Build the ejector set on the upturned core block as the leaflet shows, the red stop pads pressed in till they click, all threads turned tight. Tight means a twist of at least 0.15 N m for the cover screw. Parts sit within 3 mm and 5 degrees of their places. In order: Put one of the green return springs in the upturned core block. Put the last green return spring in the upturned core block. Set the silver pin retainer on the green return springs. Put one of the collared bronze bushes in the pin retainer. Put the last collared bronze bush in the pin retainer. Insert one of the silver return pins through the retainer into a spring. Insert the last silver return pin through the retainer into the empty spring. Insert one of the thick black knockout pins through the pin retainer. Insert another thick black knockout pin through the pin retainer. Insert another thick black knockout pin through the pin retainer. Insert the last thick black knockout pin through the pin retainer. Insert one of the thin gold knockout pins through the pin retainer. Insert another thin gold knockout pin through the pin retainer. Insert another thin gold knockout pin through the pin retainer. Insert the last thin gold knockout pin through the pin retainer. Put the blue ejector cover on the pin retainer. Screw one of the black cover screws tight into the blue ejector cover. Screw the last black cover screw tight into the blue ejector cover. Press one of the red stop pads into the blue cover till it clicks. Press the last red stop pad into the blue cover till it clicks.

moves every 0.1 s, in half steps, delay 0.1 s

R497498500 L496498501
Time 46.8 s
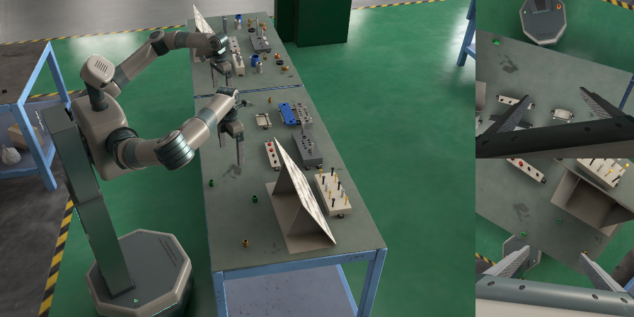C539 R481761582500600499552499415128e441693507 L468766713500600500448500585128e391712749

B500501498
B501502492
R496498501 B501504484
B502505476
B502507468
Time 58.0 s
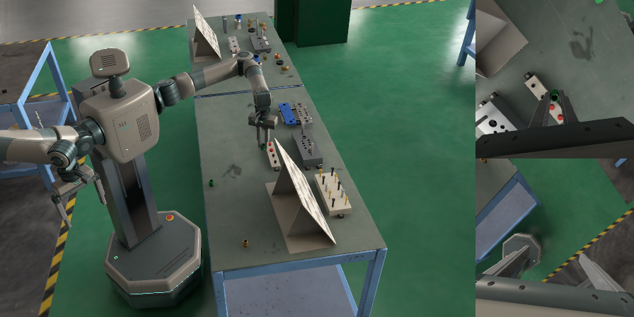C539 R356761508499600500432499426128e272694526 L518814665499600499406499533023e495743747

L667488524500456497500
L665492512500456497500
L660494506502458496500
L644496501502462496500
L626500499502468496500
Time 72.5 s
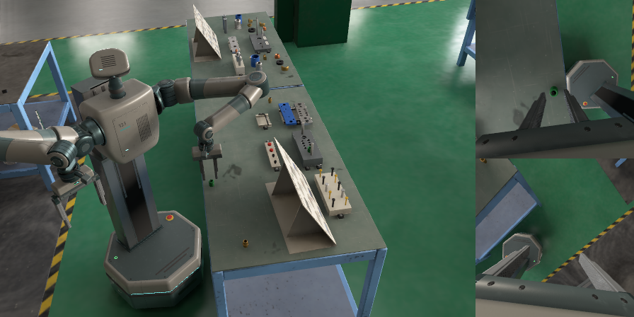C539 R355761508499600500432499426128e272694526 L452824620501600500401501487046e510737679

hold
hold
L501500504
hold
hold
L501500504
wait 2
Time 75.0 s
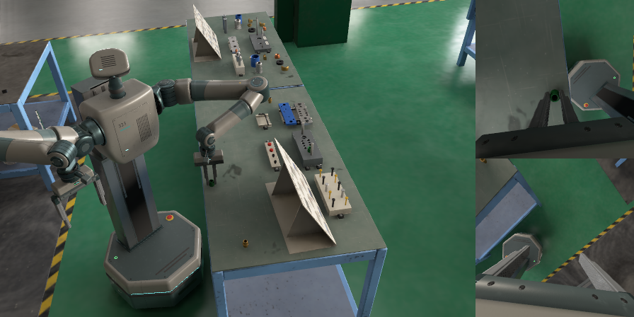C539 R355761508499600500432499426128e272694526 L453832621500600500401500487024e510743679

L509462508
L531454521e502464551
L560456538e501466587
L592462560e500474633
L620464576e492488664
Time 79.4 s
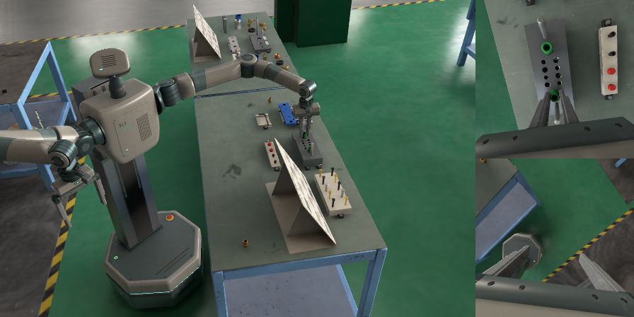C539 R356761508499600500432499426128e272694526 L568820691500600500401500487024e499744740

hold
hold
hold
L498498501500500500540
L498498501500500500540
L498498501500500500540
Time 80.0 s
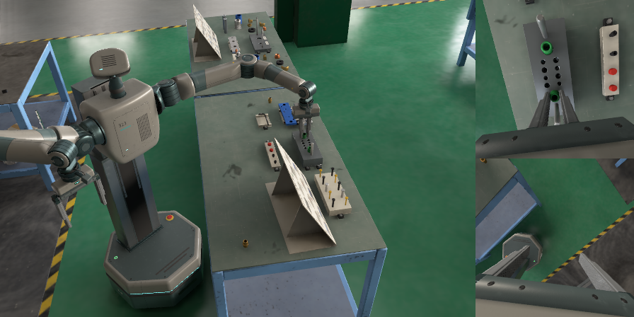C539 R356761508499600500432499426128e272694526 L568822691500600500401500487024e499744740

L497498500500500500523
hold
hold
L497494500
L498476501
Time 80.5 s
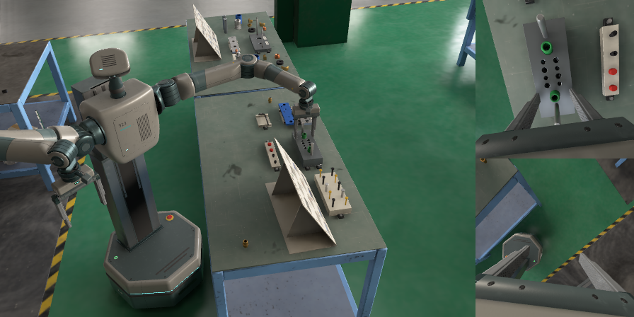C539 R356761508499600500432499426128e272694526 L568822691500600500401500487076e499744740

L498452504
L499418514e494476508
L500392527e491466511
L503380556
L505386588
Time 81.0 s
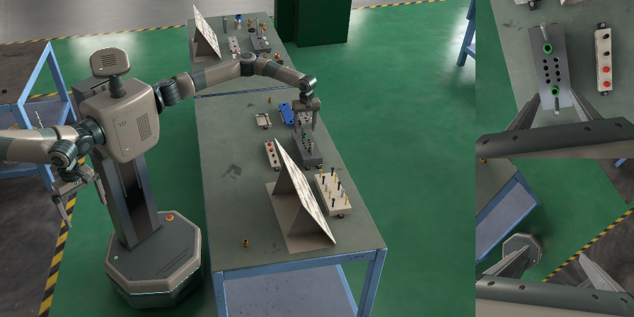C539 R356761508499600500432499426128e272693525 L568811693500600500401500487076e498741741

L509412620
L510444642500502500500
L512482654
L511510658
L511534655
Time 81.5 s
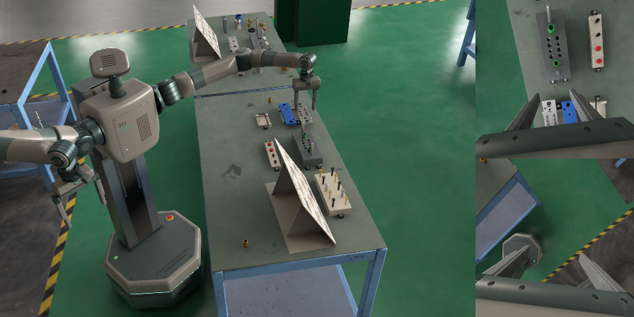C539 R356761508499600500432499426128e272693526 L571795715500600499401500488076e493739749

L511552650
L510568640
L509580625
L507584603
L506584580
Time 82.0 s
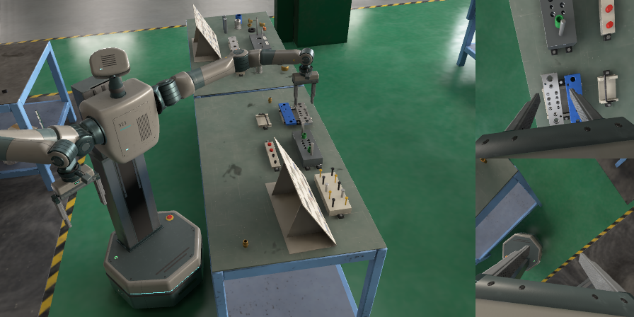C539 R356761508499600500432499426128e272693526 L573806744499600499401499488076e489744755

L503576556
L501566534503502497500
L499548517
L498532507
hold
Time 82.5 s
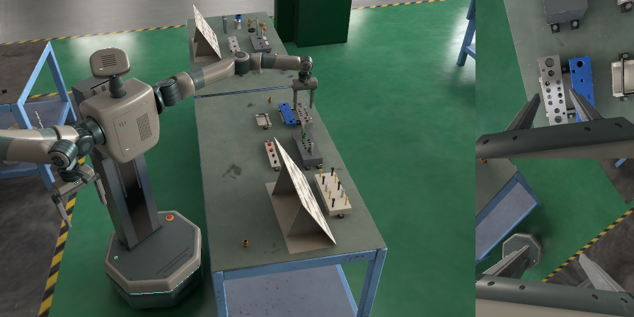C539 R356761508499600500432499426128e272693526 L574822756500600500401500489076e489748755

L497506503
hold
hold
hold
L499510498
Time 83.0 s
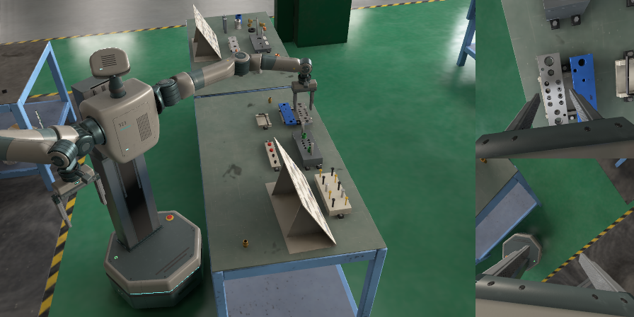C539 R356761508499600500432499426128e272693526 L574824756500600500401500489076e489748756

L500522500
L500532500
L498532501
L498524501
L497516500
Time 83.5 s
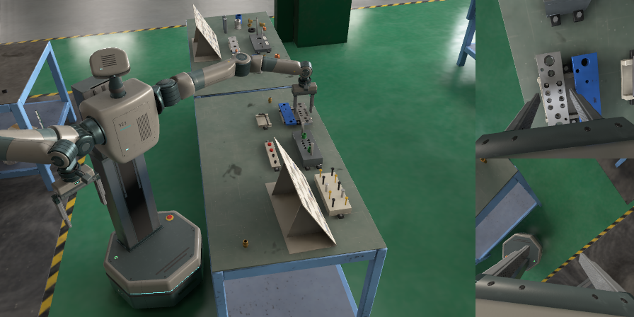C539 R356761508499600500432499426128e272693526 L575829756500600500401500489076e490749754

hold
hold
hold
hold
L497498500498500501460
L497498500498500501460
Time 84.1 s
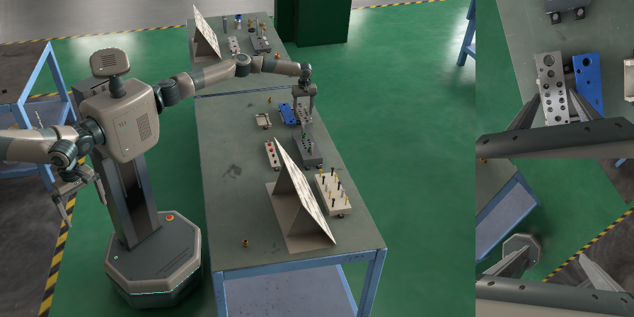C539 R356761508499600500432499426128e272693526 L575831756500600500401500489076e490750754

L497498500500500500460
L497498500500500500490
L497484500500500500490
L497462500500500500490
L498426491
L496382477
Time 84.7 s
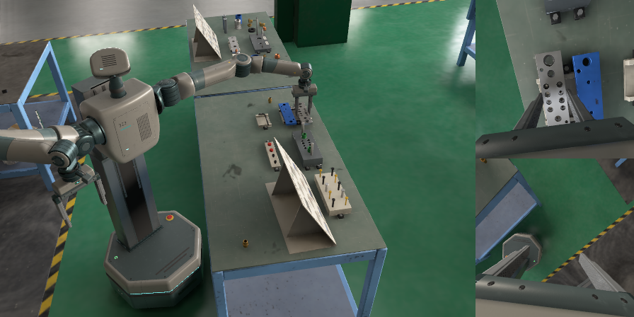C539 R356761508499600500432499426128e272694526 L575831757500600500401500489058e490750754

L492358451499498498500e495466504
L491344423e499464496
L490358394e508462485
L490378370e513466475
L489404350e524468463
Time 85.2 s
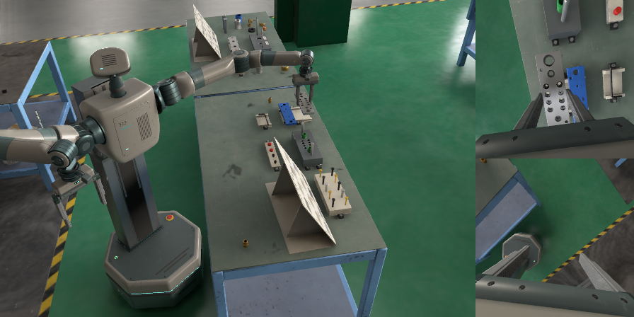C539 R356761508499600500432499426128e272694525 L574807747500600500401500488058e489744755

L487426339500500500500e527468455
L486444332e530472447
L486460326e535470437
L485474325e537472430
L485488327e538474425
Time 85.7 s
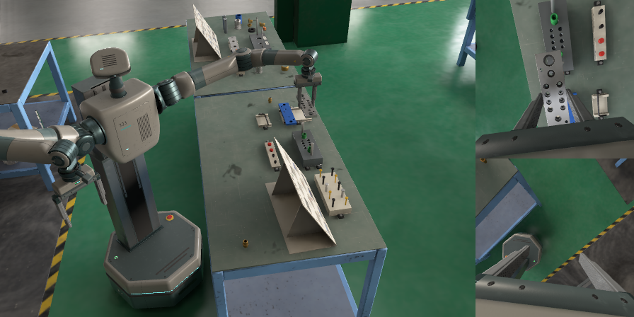C539 R356761508499600500432499426128e272694526 L573794716500600500401500487058e494739747

L485498337499500498500e538478422
L487506355
L488514380
L489520409
L490522437
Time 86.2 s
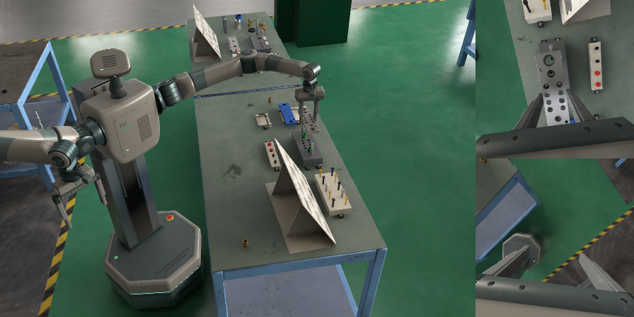C539 R356761508499600500432499426128e272694526 L571796685500600500401500487058e501735734

L492520464
L495512483
L496502495
hold
hold
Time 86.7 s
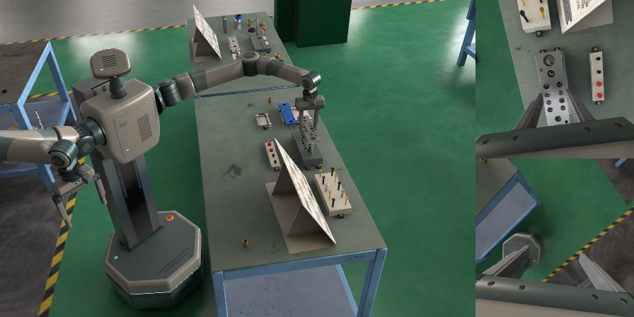C539 R356761508499600500432499426128e272694526 L570801677500600500401500487058e503736730

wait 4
L494488500
hold
hold
hold
L496496501500498500500
L496504501
L496512501
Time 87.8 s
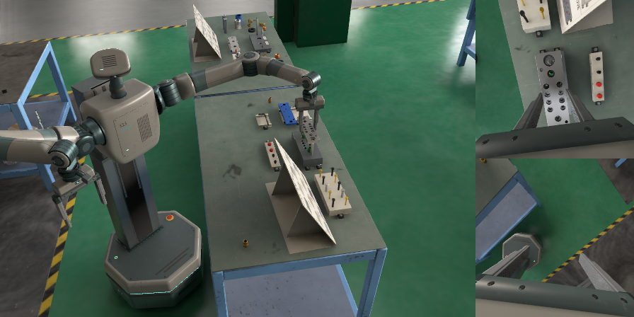C539 R356761508499600500432499426128e272694526 L570802677500600500401500487058e503736730

L496516501
L494522500
L494526500
L494530500
L496534501
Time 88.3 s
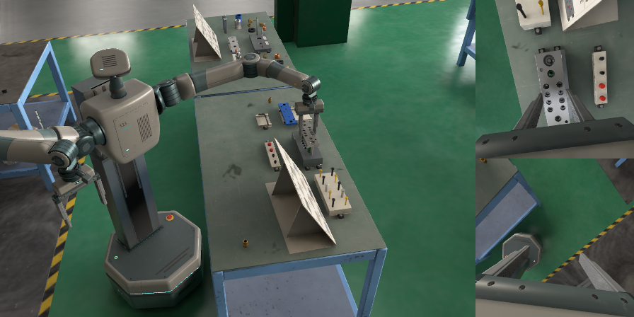C539 R356761508499600500432499426128e272694526 L570808677500600500401500486058e503738730

L496528501
L497522500
L496514498
L496508498
L496506498
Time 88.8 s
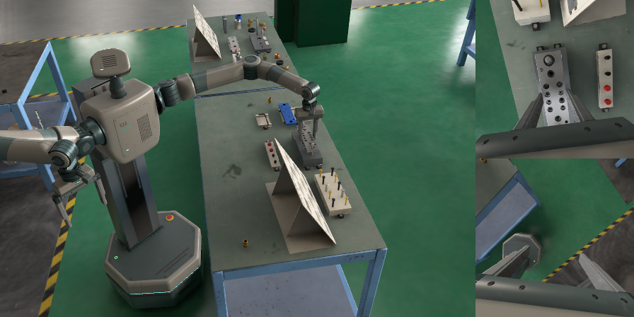C539 R356761508499600500432499426128e272694526 L570815677500600500401500486058e503741730

L496504501
L496500501
hold
hold
hold
L496500501500500500510
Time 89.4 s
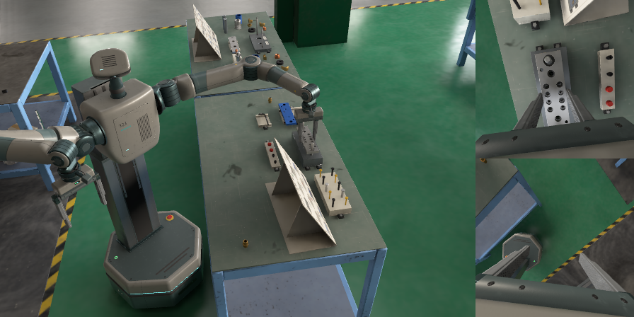C539 R356761508499600500432499426128e272694526 L570817677500600500401500486058e503742730

L496500501500500500509
hold
hold
L497488500
L496464498
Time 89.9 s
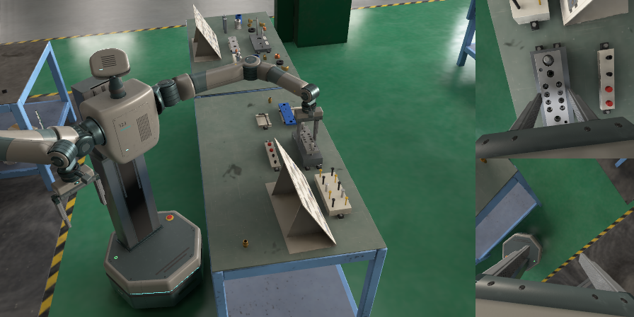C539 R356761508499600500432499426128e272694526 L570817677500600500401500486067e503742730

L479434492e498470501
L453408480e494462511
L422398462
L392404446
L370422433
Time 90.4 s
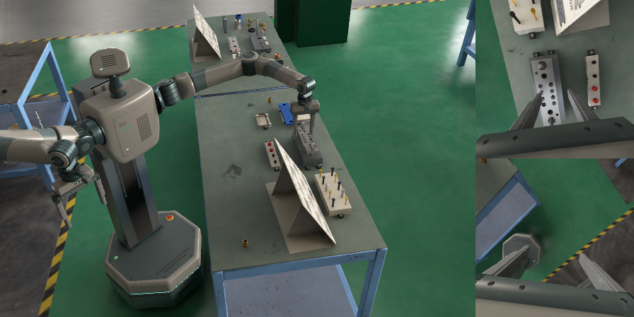C539 R356761508499600500432499426128e272693526 L562803673500600500401500486067e502737733

L355440425
L348456418
L347468413e504478483
L349478406
L352486398
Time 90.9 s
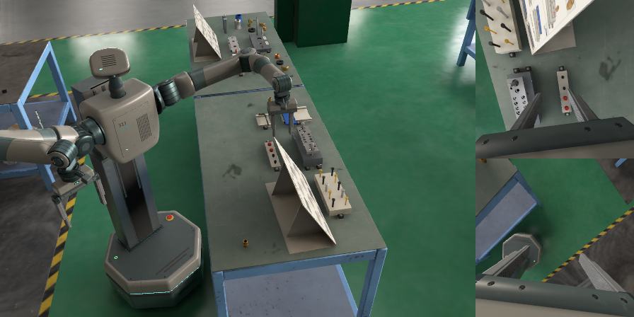C539 R356761508499600500432499426128e272693526 L534793657501600500401501486067e500734735

L357494391
L363498383e526464405
L371504374
L382508365
L393512357
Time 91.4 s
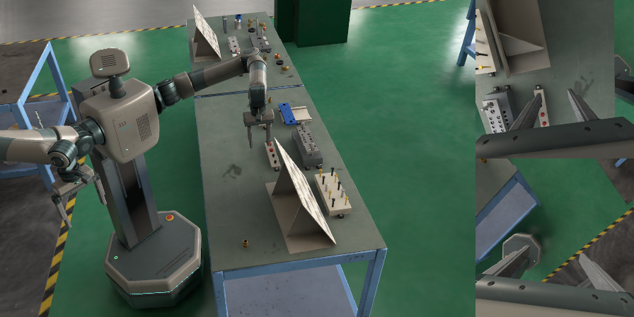C539 R356761508499600500432499426128e272693526 L508792634501600500401501486067e504727721

L407516348e518474338
L421520343e509480328
L436524338e499488323
L450528334e491500322
L465532329e481508323
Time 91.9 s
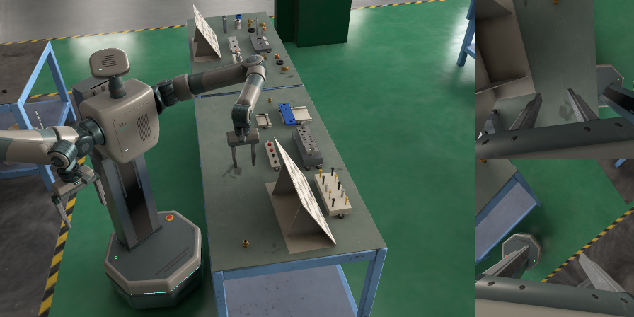C539 R356761508499600500432499426128e272693526 L492795603500600501401500486067e508722690

L476536327
L486538326
L495540327
L502542329
L508548333
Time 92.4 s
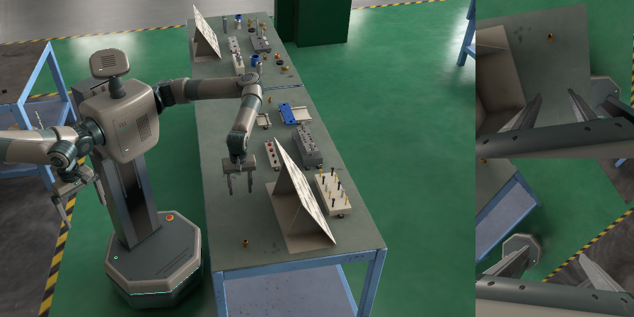C539 R355761508499600500432499426128e272694526 L488803569499600501401500486067e502725655

L512552338
L514556349
L515558365
L513560390
L510560420
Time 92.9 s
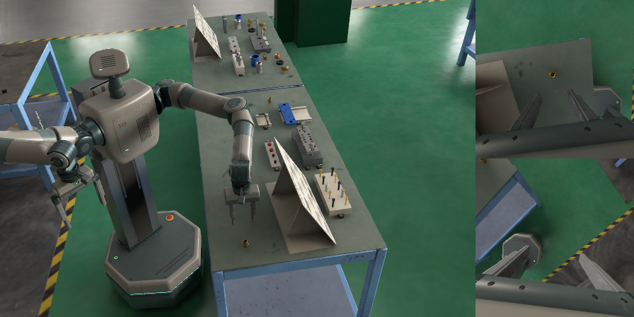C539 R355761508499600500432499426128e272693526 L490813538499600501401499486067e487736625

L509552450
L506542473
L506528489
hold
L501504502
